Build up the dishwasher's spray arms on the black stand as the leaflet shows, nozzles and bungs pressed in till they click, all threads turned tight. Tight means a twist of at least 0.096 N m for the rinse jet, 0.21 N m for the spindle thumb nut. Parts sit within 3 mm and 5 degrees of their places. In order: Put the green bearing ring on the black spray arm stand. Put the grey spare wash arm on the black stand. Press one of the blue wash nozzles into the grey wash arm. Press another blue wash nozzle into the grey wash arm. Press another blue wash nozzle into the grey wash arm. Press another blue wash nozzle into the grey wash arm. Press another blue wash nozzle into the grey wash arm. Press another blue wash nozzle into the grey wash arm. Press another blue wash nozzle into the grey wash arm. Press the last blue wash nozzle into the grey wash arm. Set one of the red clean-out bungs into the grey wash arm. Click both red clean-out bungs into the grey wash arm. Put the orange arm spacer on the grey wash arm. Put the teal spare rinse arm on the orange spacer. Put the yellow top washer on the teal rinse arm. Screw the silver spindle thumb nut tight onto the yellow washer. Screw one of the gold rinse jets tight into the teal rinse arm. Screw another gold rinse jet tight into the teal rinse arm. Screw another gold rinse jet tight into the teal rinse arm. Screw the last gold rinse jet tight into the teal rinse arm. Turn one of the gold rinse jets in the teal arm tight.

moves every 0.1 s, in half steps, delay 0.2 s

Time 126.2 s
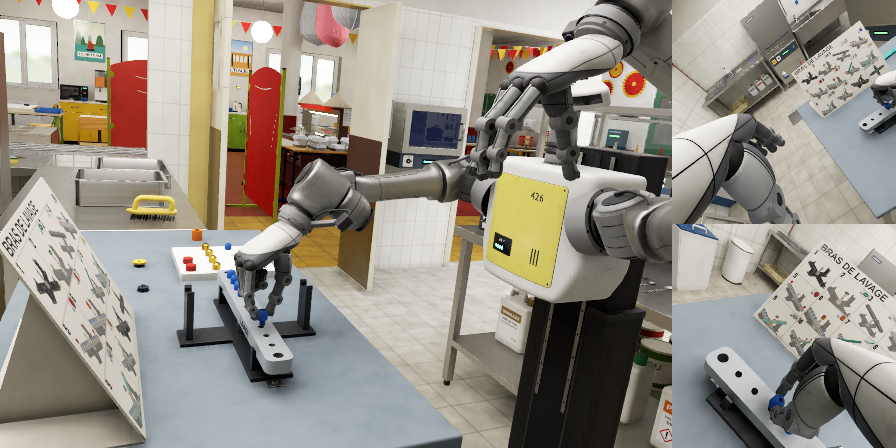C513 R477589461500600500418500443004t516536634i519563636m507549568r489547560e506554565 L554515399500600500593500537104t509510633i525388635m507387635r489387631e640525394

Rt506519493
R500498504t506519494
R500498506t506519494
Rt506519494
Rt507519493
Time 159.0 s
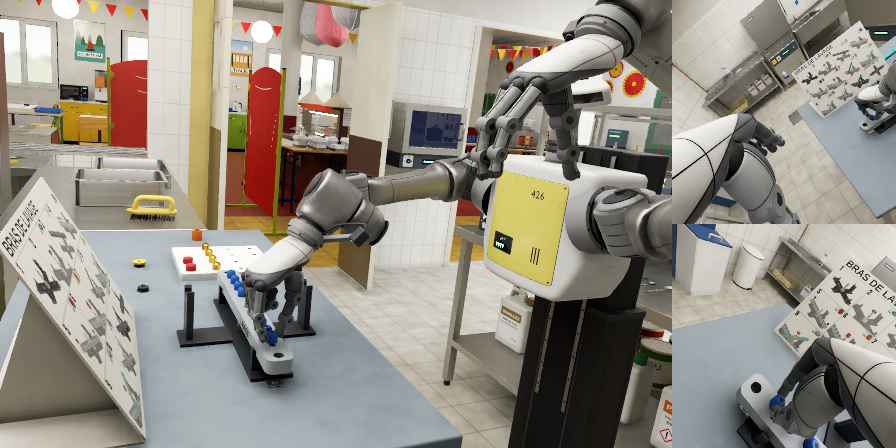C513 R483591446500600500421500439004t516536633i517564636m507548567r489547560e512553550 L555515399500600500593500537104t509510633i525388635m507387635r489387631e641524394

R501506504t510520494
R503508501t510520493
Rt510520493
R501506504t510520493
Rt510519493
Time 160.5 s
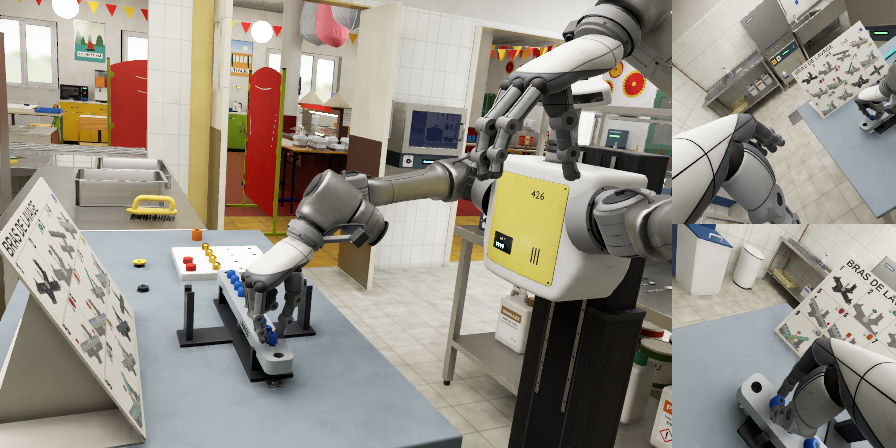C513 R483591446500600500421500439004t516536634i517564636m507548567r489547560e512553550 L554515399500600500593500537104t509510633i525388635m507387635r489387631e641524394

R501504504t509520493
Rt509520493
R501504504t509519493
R501504502t509519493
R503502501t509519493
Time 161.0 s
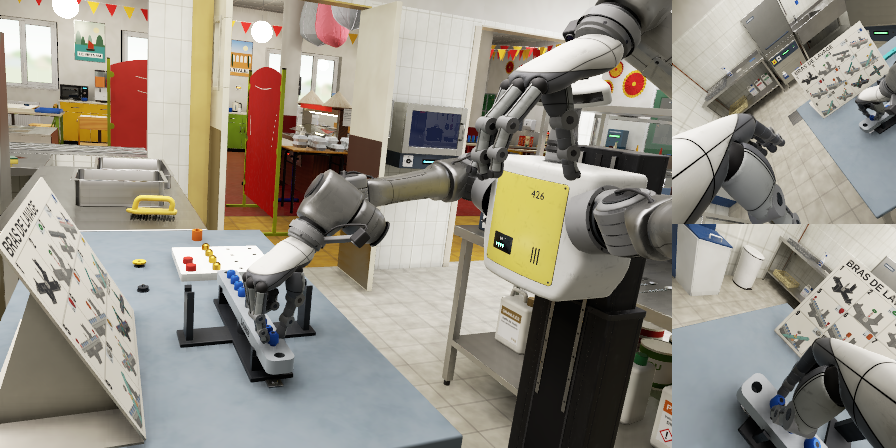C513 R484591446500600500421500439004t516536634i517564636m507548567r489547560e512554551 L555514399500600500593500537104t509510633i525388635m507387635r489387631e641524394

R502502499t509519494
Rt509519494
R500498500t509520493
Rt509520493
R502500499t509520493
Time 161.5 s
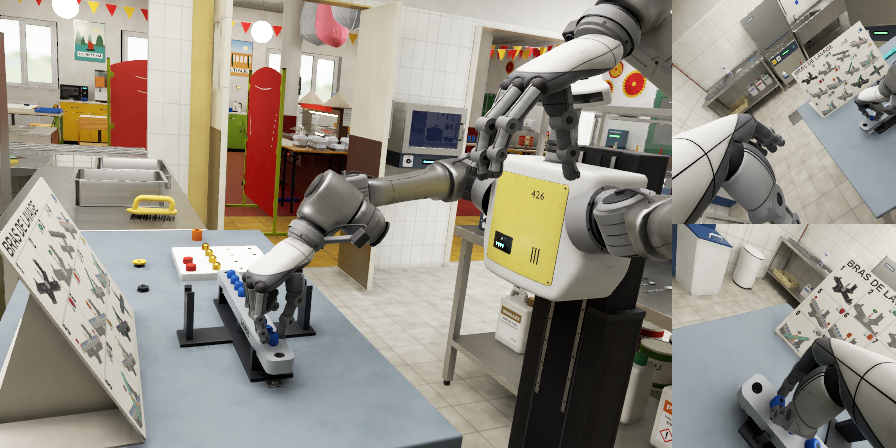C513 R484591445500600500421501439004t516536634i517564636m507548567r489547560e512554550 L554515399500600500593500537104t509510633i525388635m507387635r489387631e641524394

R500498500t509520493
R499498503t509520493
R500500504t509520493
R500502504t509520493
R499504503t509520493
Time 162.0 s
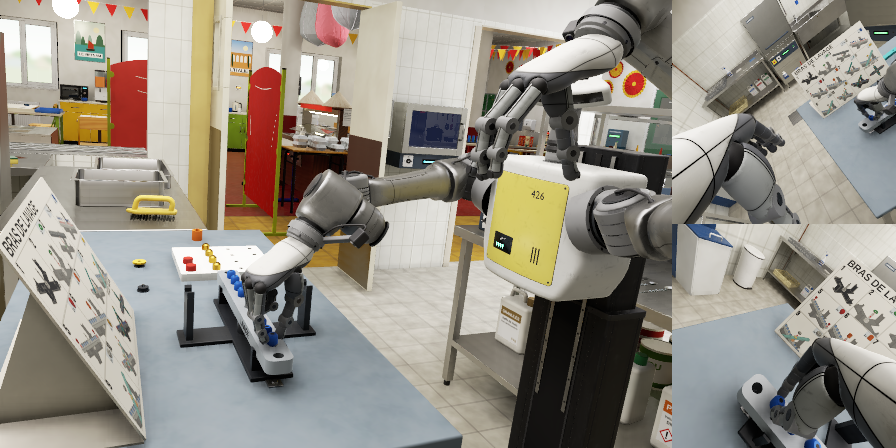C513 R483591445500600500421501439004t516536634i517564636m507548567r489547560e513553549 L555515399500600500593500537104t509510633i525388635m507387635r489387631e641524394

Rt509520493
R501504504t509520493
R500504504t509520493
R497502503t509519494
R498502505t509520494
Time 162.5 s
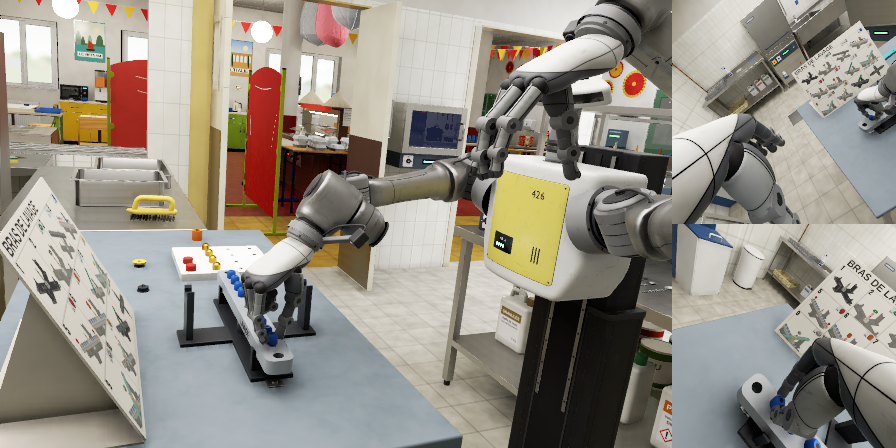C513 R483591445500600500421500438004t516536634i517564636m507548567r489547560e513554550 L555515399500600500593500537104t509510633i525388635m507387635r489387631e641524394

R498500507t509520493
R498498507t509520493
R498500507t509520493
R500498506t509520493
R503498507t509520493
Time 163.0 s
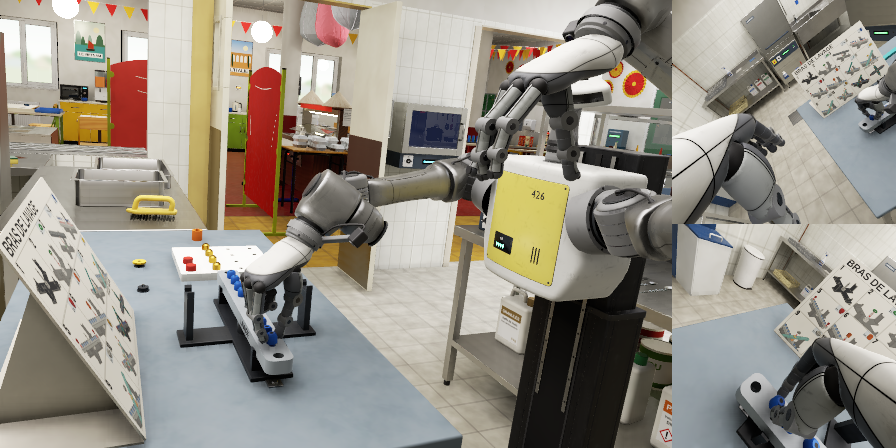C513 R483591446501600500421501438004t516535634i517563635m507548567r489547560e512554550 L554515399500600500593500537104t509510633i525388635m507387635r489387631e641524394

R503500507t509520493
R500502506t509519493
R500504504t509519494
R502506506t509519494
Rt509519494
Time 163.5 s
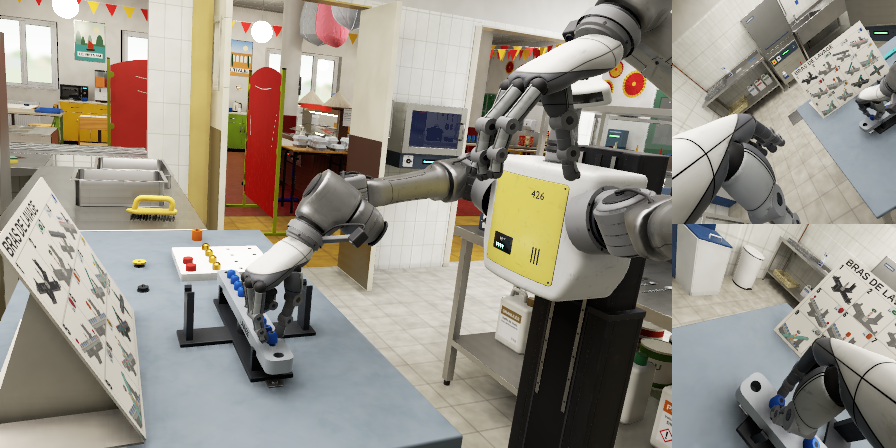C513 R483591446500600500421500438004t516536634i517564636m507548567r489547560e512554551 L555515399500600500593500537104t509510633i525388635m507387635r489387631e641524394

R501506502t508519494
R503502503t508519494
R505502507t508519493
R502504506t508519493
Rt508519494
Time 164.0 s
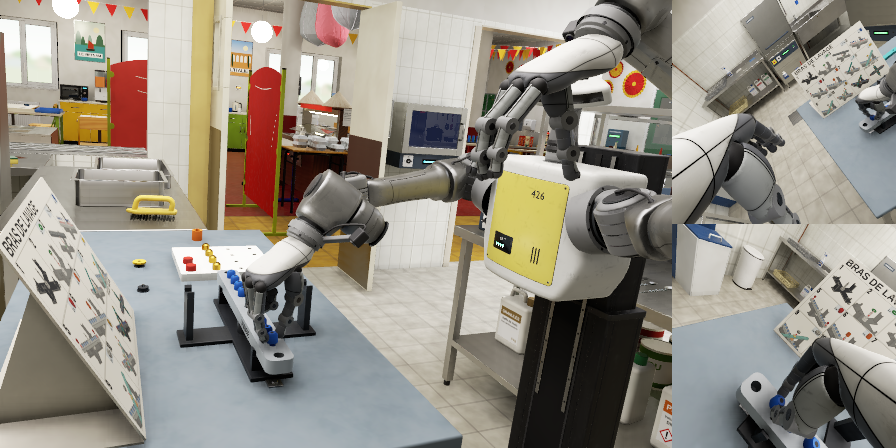C513 R483591446500600500421500439004t516536634i517564636m507548567r489547560e512554551 L554515399500600500593500537104t509510633i525388635m507387635r489387631e641524394

R501506504t508519494
Rt508519494
Rt508519494
R505504502t508519494
Rt508519494
R503504501t508519494
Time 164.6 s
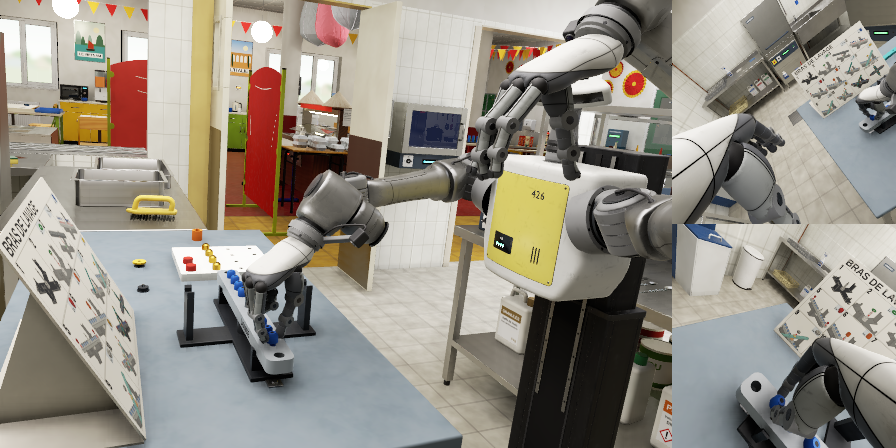C513 R483592446500600500421500439004t516536634i517564636m507548567r489547560e512554551 L555515399500600500593500537104t509510633i525388635m507387635r489387631e641524394

Rt508519494
Rt508519493i504478491
R501506504t508519493
R504504500t508519493
R504502500t508519494
Rt508519494
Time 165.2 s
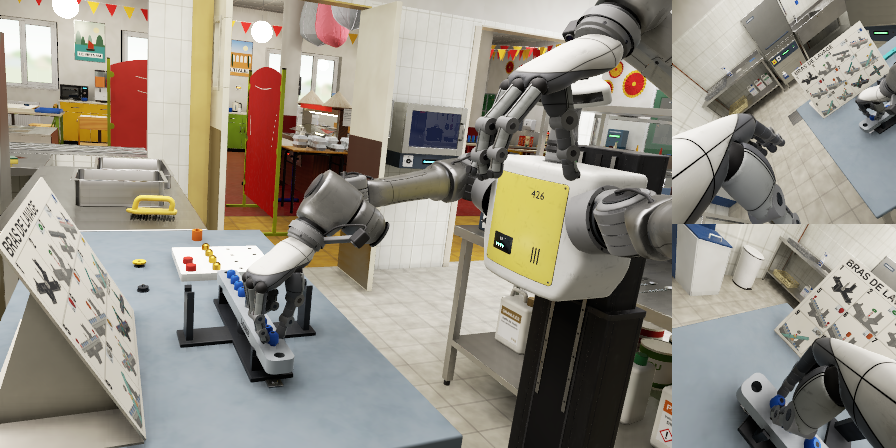C513 R483592446500600500421500439004t516536634i517564635m507548567r489547560e512554551 L555515399500600500593500537104t509510633i525388635m507387635r489387631e641524394

R501504504t508519494
R501506504t508519494
Rt508519494
Rt508519494
R504504500t508519494
Rt508519494
R501504502t508520494
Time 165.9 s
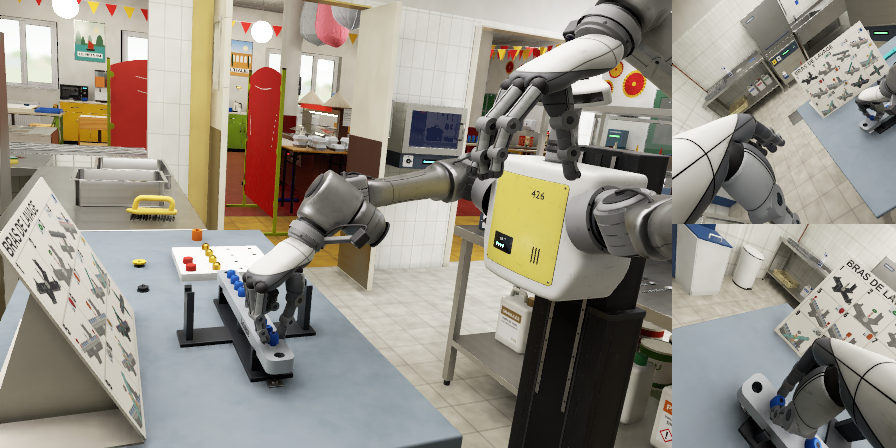C513 R484592446500600500421500439004t516536634i517563635m507548567r489547560e512554550 L555514399500600500593500537104t509510633i525388635m507387635r489387631e641524394

Rt508520494
R501506502t508520493
Rt508520493
Rt508520493
R502504499t508520493
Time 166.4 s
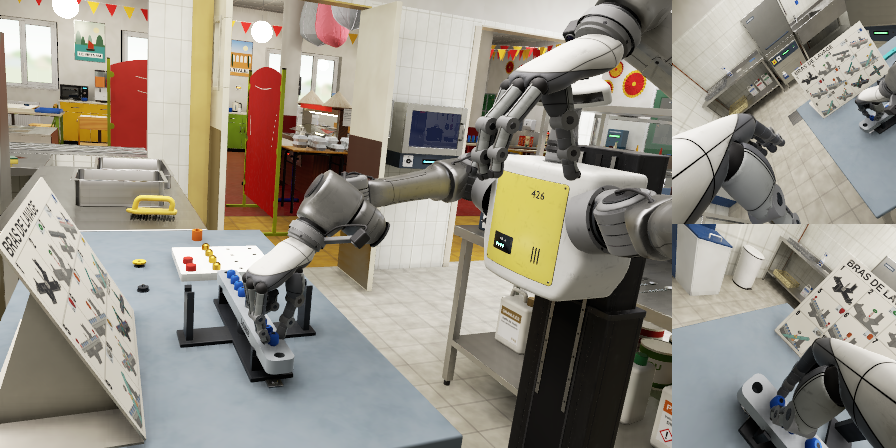C513 R484592446500600500421500439004t516535634i517563635m507548567r489547560e512554550 L555514399500600500593500537104t509510633i525388635m507387635r489387631e641524394

R501502497t508520493
R501502497t508520493
R501500497t508520493
Rt508520493
R500500500t508520493
R498496501t508520493
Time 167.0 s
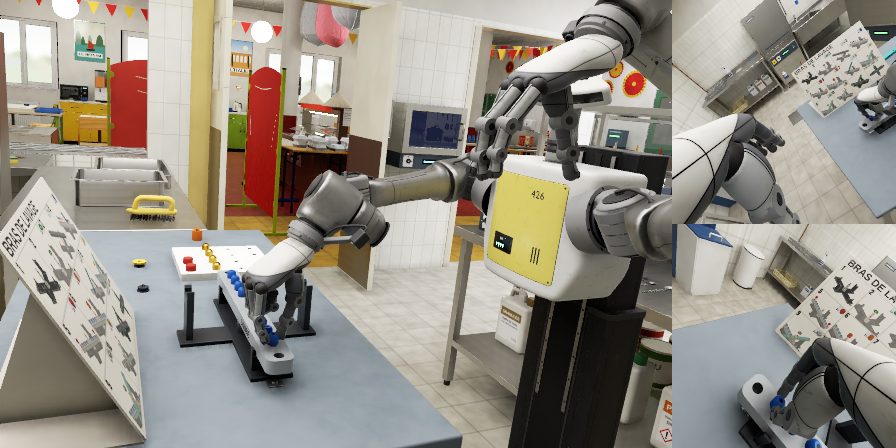C513 R484591445500600500421501439004t516535634i517563635m507548567r489547560e513554549 L554515399500600500593500537104t509510633i525388635m507387635r489387631e641524394

R501498502t508520493
R501502502t508520493
R501504504t508520494
Rt508520494
R501506502t508520494
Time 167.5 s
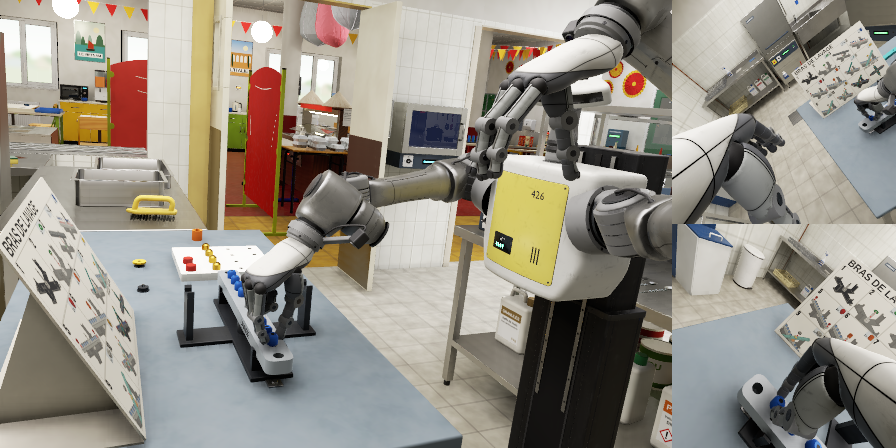C513 R483592445500600500421501439004t516535634i517563635m507548567r489547560e513554549 L554515399500600500593500537104t509510633i525388635m507387635r489387631e641524394

R499504503t508520493
R497502503t508520493
R494502502t508520493
R495500504t508520493
R498498505t508521494i503480492
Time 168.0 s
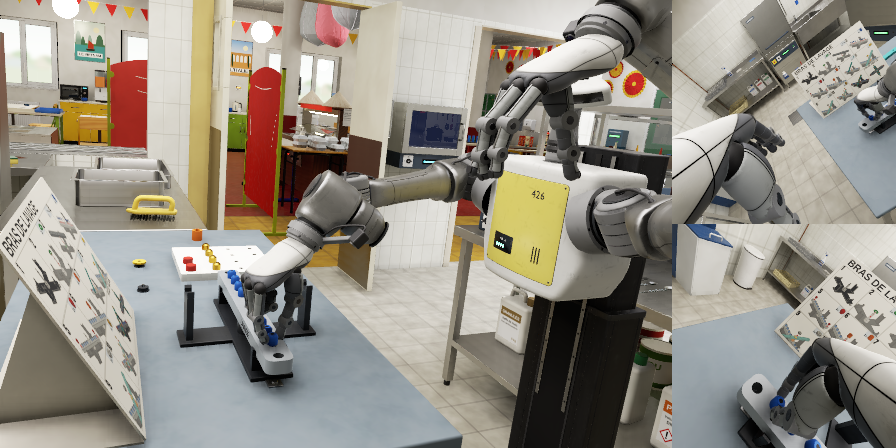C513 R483592445500600500421501438004t516535634i517563635m507548567r489547560e513554549 L555515399500600500593500537104t509510633i525388635m507387635r489387631e641524394

R500500504t508521494
R500504504t508521494
Rt508521493
R500506504t508521493
Rt508521493
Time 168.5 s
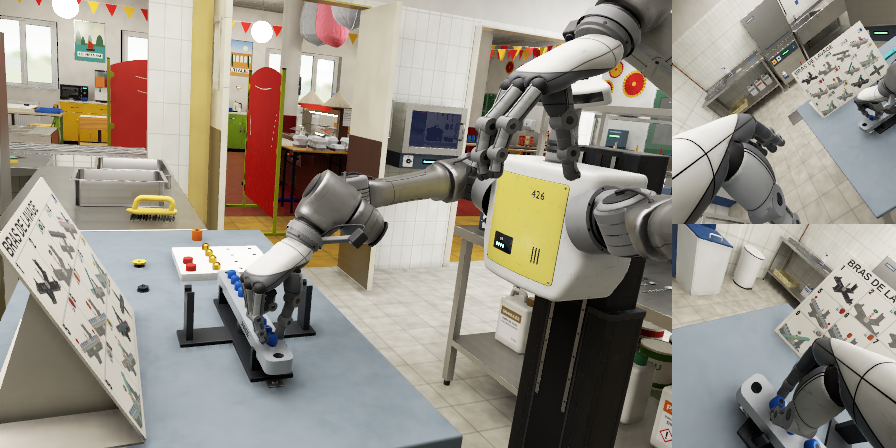C513 R483592445501600500421501438005t516535634i517563635m507548567r489547560e513554550 L555514399500600500593500537104t509510633i525388635m507387635r489387631e641524394

R498504505t508521493
R496502506t508520493
R496502508t508521493
R496500508t508521493
R500500506t508521493
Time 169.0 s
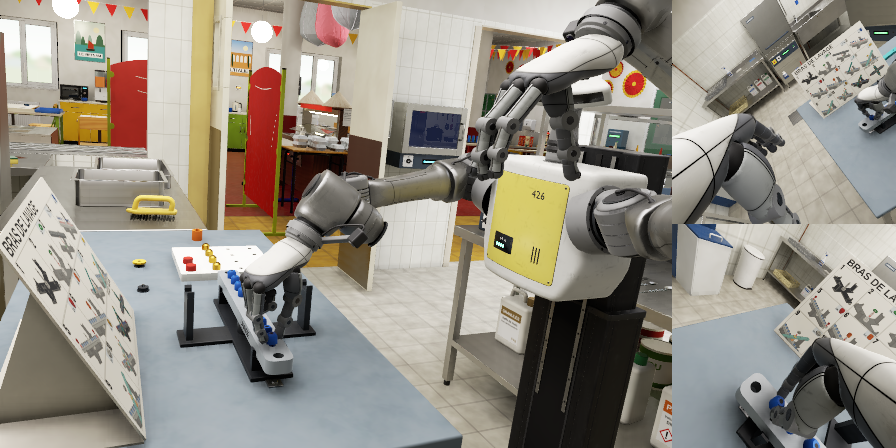C513 R483592445501600500421501438004t516535634i517563635m507548567r489547560e513554550 L555515399500600500593500537104t509510633i525388635m507387635r489387631e641524394

R501502504t508521493
R501504504t508521493
R501504504t508520493
R501506504t508520493
Rt508520493
R500502506t508520493
R502502506t508520493
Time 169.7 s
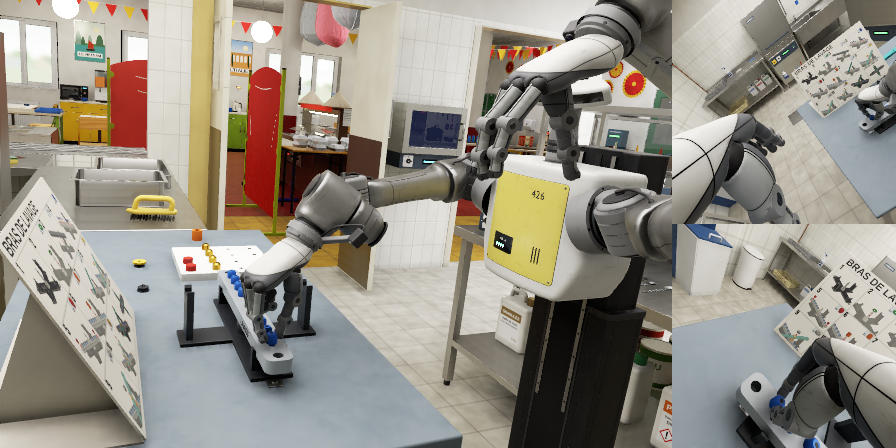C513 R483592446500600500421500438004t516535634i517563635m507548567r489547560e512555550 L555515399500600500593500537104t509510633i525388635m507387635r489387631e641524394

R501504504t508520493
R501506504t508520493
Rt508520493i504479491
R501508504t508520493
R502506506t508520494
R504504505t508520494
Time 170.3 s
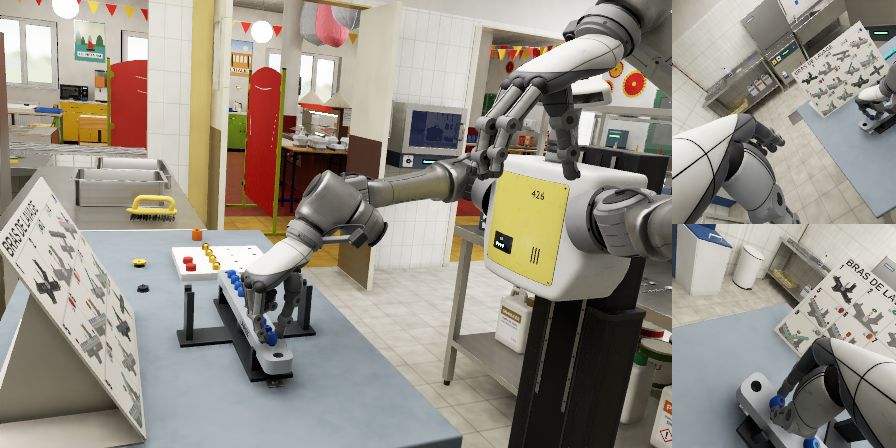C513 R483592446500600500421500438004t516536634i517563635m507548567r489547560e512555551 L555514399500600500593500537104t509510633i525388635m507387635r489387631e641524394

Rt508519494
Rt508519494
R503506501t508519494
Rt508519494
R501504504t508519493
